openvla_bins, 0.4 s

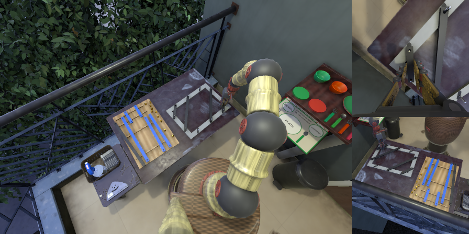R 381 -107 1176, 0 43 90, -99 -9 4, 20. Base. Camera 1683, 0 -43 -91

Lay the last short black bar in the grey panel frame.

128 132 135 129 128 128 68 128 128 128
